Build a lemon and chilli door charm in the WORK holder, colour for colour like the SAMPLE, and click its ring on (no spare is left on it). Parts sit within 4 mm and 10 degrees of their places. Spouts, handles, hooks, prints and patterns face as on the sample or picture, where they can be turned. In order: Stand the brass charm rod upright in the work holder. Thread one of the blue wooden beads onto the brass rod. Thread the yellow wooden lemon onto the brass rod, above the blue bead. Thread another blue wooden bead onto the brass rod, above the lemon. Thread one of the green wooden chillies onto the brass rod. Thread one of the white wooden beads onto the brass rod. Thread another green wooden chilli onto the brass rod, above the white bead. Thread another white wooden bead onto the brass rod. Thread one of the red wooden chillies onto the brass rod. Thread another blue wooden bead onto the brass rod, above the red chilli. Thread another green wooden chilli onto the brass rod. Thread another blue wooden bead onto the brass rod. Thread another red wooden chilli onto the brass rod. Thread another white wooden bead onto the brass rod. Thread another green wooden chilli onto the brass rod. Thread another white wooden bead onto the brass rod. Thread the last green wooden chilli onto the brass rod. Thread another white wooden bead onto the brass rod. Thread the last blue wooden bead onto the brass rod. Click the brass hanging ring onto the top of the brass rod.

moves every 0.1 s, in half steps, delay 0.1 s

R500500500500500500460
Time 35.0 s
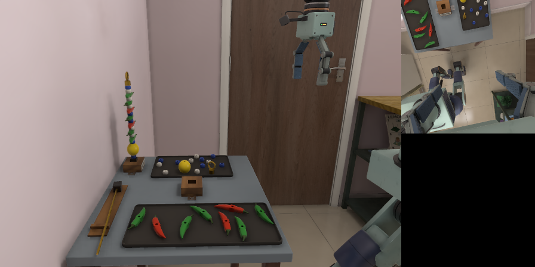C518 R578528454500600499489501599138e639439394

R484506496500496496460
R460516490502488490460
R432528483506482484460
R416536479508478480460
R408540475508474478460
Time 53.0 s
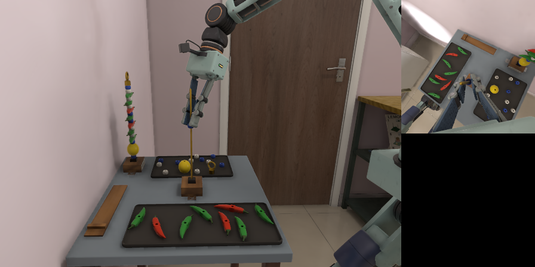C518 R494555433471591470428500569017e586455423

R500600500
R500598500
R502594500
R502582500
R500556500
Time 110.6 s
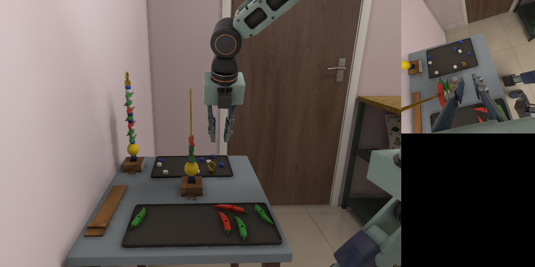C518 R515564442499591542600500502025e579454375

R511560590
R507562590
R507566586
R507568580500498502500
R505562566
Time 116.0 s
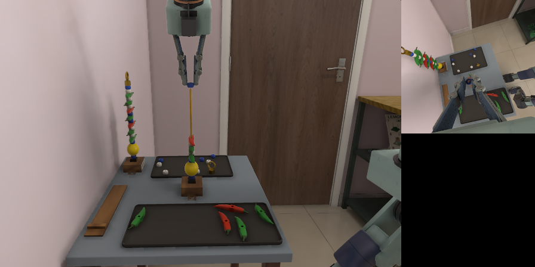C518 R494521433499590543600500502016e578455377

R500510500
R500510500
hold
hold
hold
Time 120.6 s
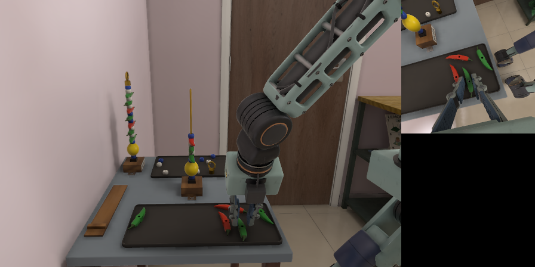C518 R523594384499590543600501502022e581466345

R500512500
R500504500498500500487
R500502500
R500502500
hold
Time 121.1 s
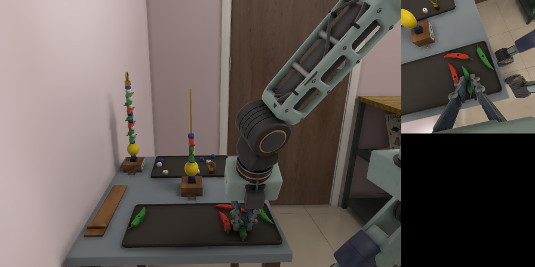C518 R523595385499591542600501502014e580466345

hold
R498478504500500500494
R496450512500500500504
R490426528
R484418542
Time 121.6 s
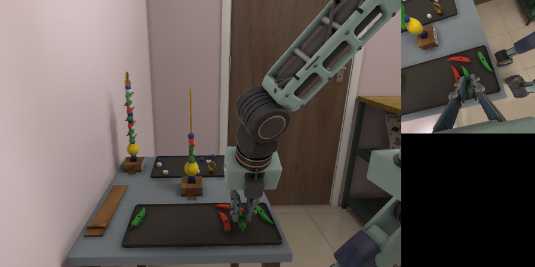C518 R522586387498591542600501502014e584461349

R482416548
R482416550
R480414552
R482416550
R482414552
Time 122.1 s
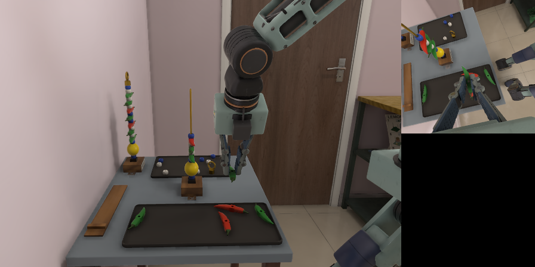C518 R517563401499591541600501502014e591452361

R482414550
R480416550
R478416550
R478416550
R476418550
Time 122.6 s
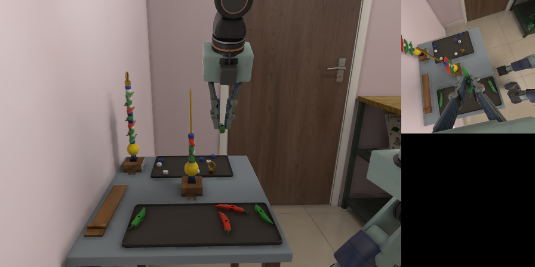C518 R513542413499591541600500502014e594448369

R470420552
R464424552
R454434552
R444446552
R440470544
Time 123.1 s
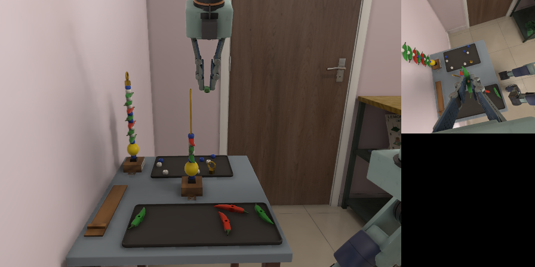C518 R501520428499591542600500501014e585451374

R446492532
R468502516
R488504506
R500500500
hold
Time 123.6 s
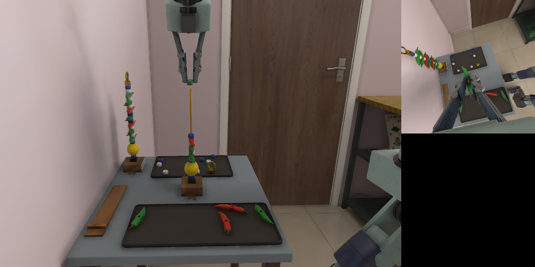C518 R494519433499591542600500502014e577455376

hold
hold
R500508500
R500514500
R500520500
R500524500
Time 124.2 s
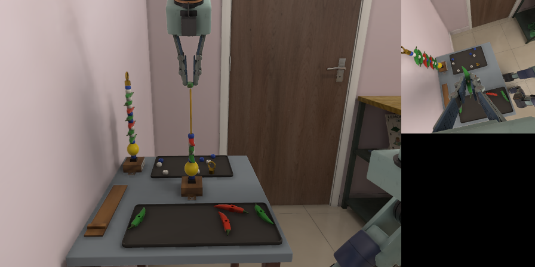C518 R494522433499591542600500501014e577455375

R500544500
R500568500
R498586500
R500592498
R500588498
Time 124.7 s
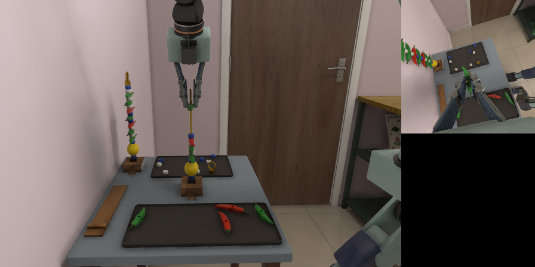C518 R494540433499591542600500501014e574458373

R500576500
R500552500
R502528500
hold
R500502500
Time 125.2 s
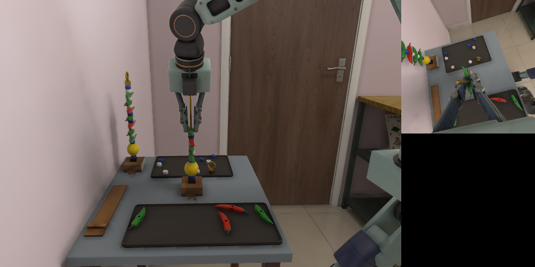C518 R494553433499591542600500502014e571461372

hold
hold
R500500500500500500510
R500500500500500500508
hold
hold
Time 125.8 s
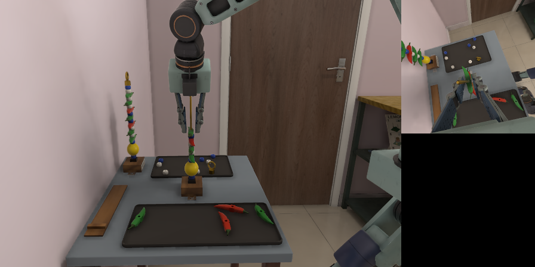C518 R494553433499591542600500502022e571461372

hold
hold
R500486476
R506472454500500500503
R530466448502498500500
R554472464500496500500
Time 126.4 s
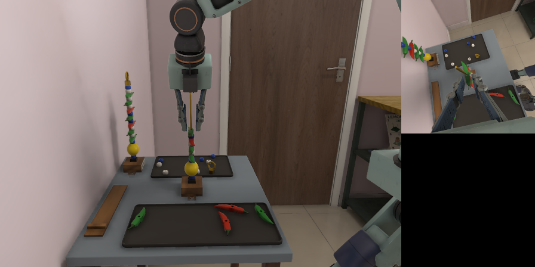C518 R496548425499590543600501502025e576458369

R568492505500494500500
R566518549500494498500
R549540574500494498500
R531546584500494500500
R517550588500494500500
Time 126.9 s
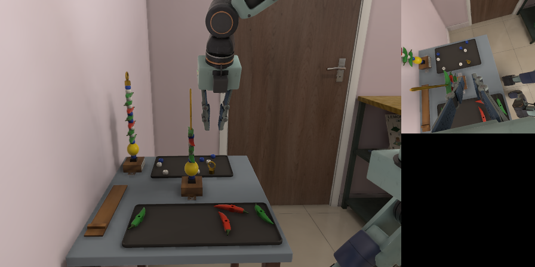C518 R511554437496590542600501508025e584451374

R509552590500494498500
R501554588500494500500
R499554588500492500500
R497554586500492500500
R495554586500494502500
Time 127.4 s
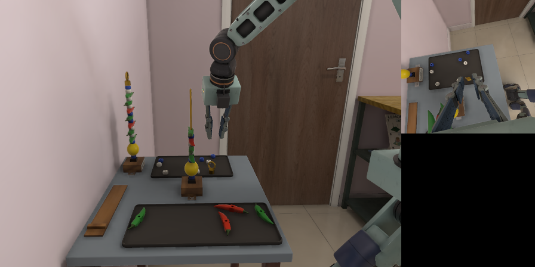C518 R512568461494591542599499515025e572457386

R495556586500494502500
R497556586500492502500
R497556586500492500500
R499554582500494502500
R503550570502494502500
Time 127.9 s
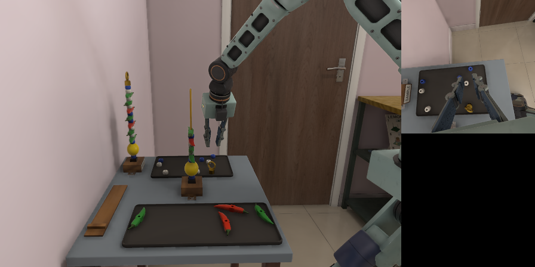C518 R511584485492591541598499520025e563467404

R506538556
R502520528
R500506508500498500500
hold
hold
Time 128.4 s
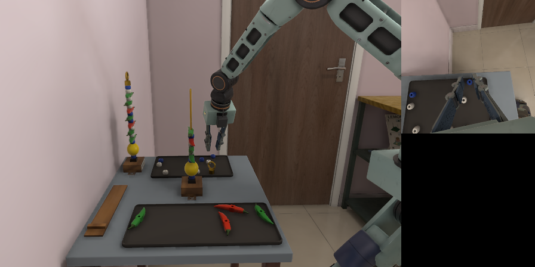C518 R512589492491590542597500523025e561471411

R500514500
R500528500
R500532500
R500524500
R500512500
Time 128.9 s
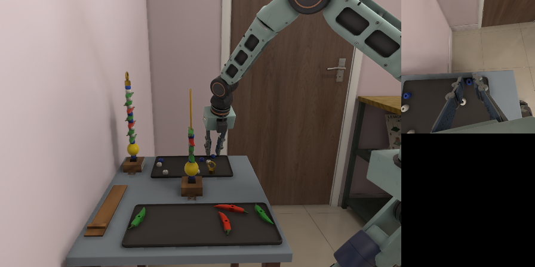C518 R511595492491590542597500523025e559474412

R500506500500500500486
hold
R500502500
hold
hold
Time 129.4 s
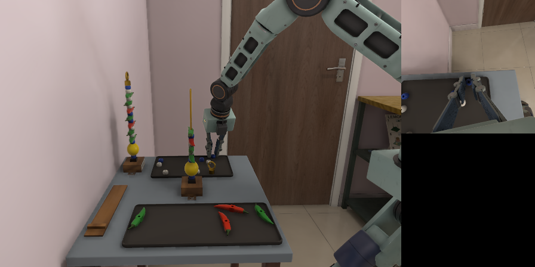C518 R511595492491590542597500523016e558474412

R500476496500500500494
R496448490500496500500
R492424474500492500500
R488416460500488500500
R484410452500488500500
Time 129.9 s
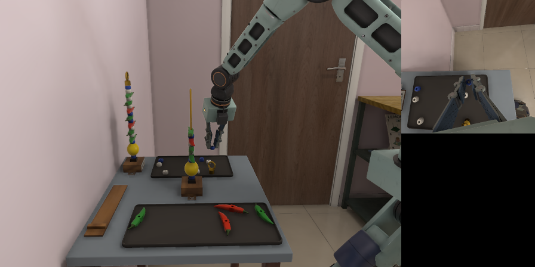C518 R510581487488590541596500528016e565465406

R484412450500488500500
R484416448498488498500
R482414448498490498500
R480414448500490500500
R482416448500490500500
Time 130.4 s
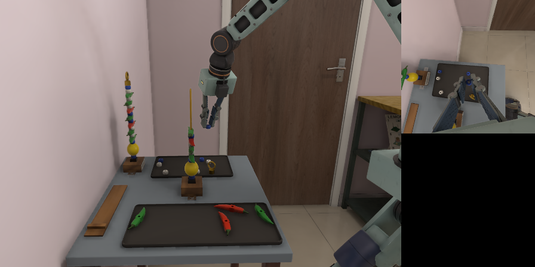C518 R506557473483590539592500538016e578454397

R482416446500490500500
R482418444500492498500
R480420442500492498500
R480422440500492500500
R481424438500492500500
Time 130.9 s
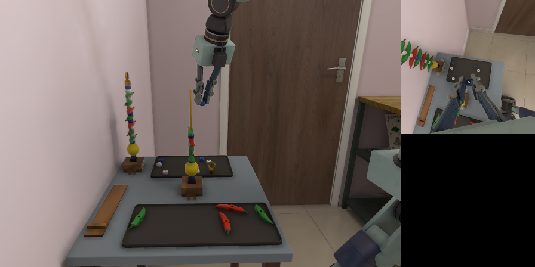C518 R501535457480590538589500546016e588447391

R479428434500494500500
R477436426498494500500
R477446422500494500500
R479466428500496500500
R482486440
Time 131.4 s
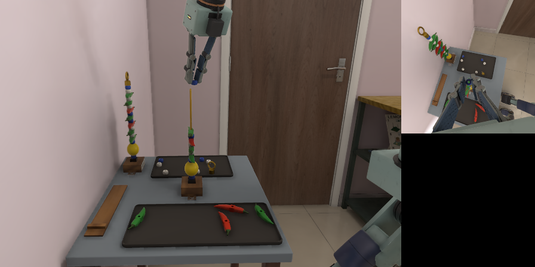C518 R495519438478590537586500550016e593445386

R490498466
R496500490500498500500
R500500500
hold
R500502500
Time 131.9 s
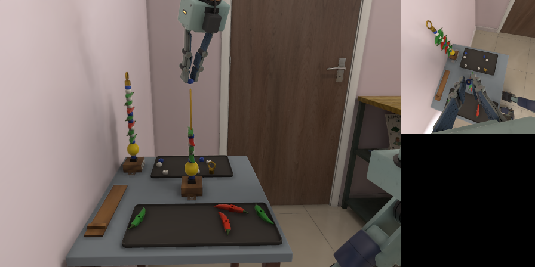C518 R494519433478590537586500551016e593445385

R500508500
R500514500
R500516500
R500520500
R500536500
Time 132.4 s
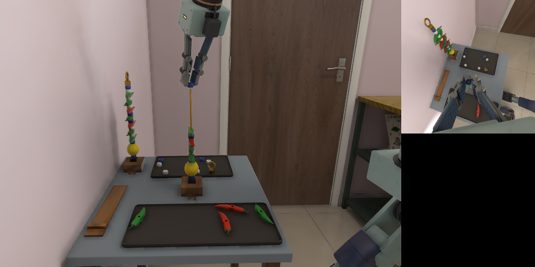C518 R494522433478590537586500551016e592446385

R500556500
R500576500
R500588500
R500586500
R500578500
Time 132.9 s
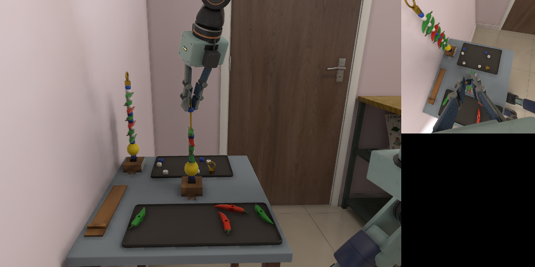C518 R494542434478590537586500551016e587448384

R500554500
R500528500
R502510500
hold
hold
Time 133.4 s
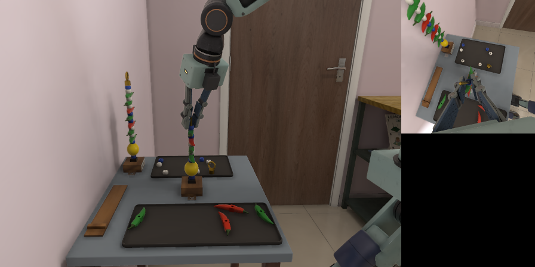C518 R494550433478590537586500551016e584450383

R500500500500500500510
R500500500500500500509
hold
hold
hold
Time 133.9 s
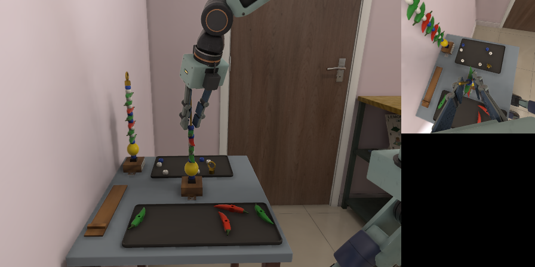C518 R494550434478590537586500551025e584450383

hold
R510488482
R522476460498498500495
R538478442496490498500
R549496434496482496500
R549528436494476494500
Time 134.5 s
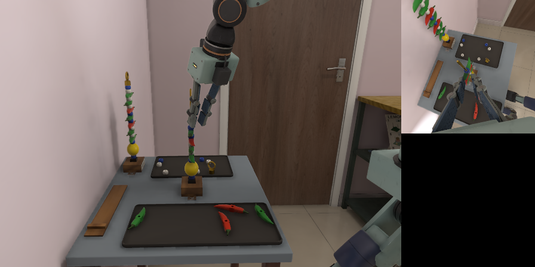C518 R501547422476591533582500557020e595445383

R546558446492470492500
R540578460490470492500
R536584468490470492500
R532588474492470490500
R530590478492470490500
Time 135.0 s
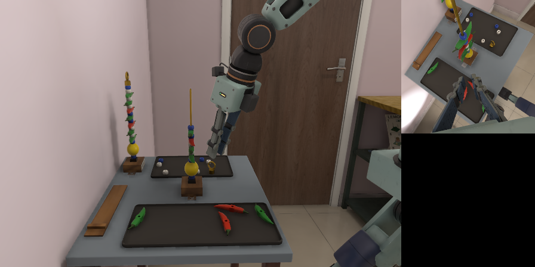C518 R512567411476595520563500578020e595445384

R530590478492470490500
R530586478494470490500
R528574480494474492500
R524556482494480494500
R514528490498490496500
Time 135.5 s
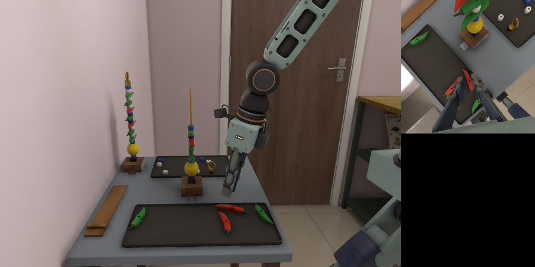C518 R519588406480598509541500591020e584449389

R504508496500496498500
hold
hold
R500518502500502500500
R500534500
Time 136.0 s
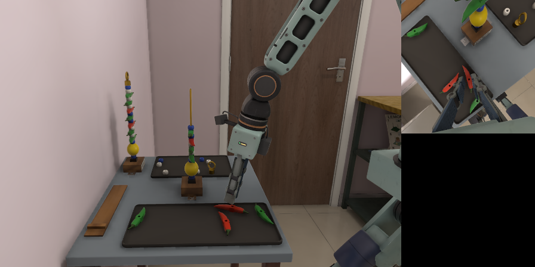C518 R520591406481598509540500592020e582451389

R502534500
R500520500
R500510500
hold
hold
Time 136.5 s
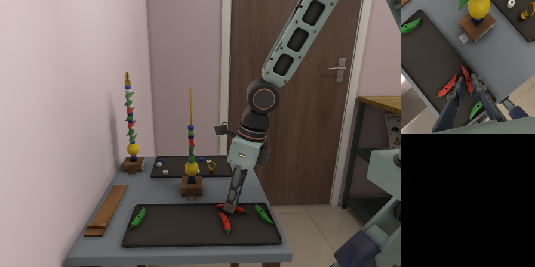C518 R520596406481598509540499591020e578453389

R500500500500500500489
hold
hold
hold
hold
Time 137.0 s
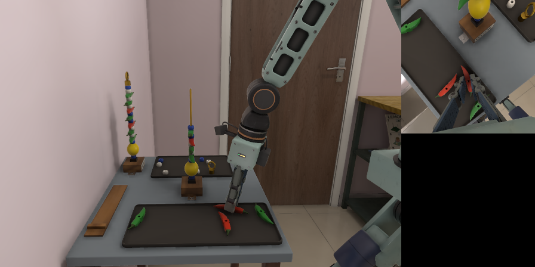C518 R520596406481598509540499591014e578453389

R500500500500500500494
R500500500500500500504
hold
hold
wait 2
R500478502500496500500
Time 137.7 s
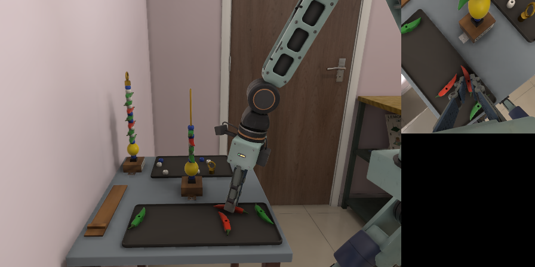C518 R520596406481598509540499591014e578453389

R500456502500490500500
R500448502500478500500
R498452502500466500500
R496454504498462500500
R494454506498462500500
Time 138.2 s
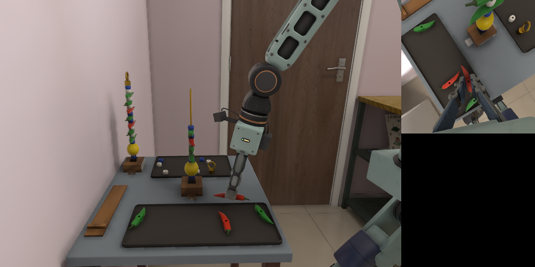C518 R520585406479598505522499598015e589447395

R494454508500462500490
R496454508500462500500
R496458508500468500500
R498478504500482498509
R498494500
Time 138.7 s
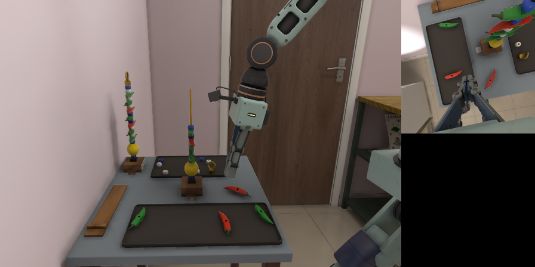C518 R519573408479598498490500599000e596445399

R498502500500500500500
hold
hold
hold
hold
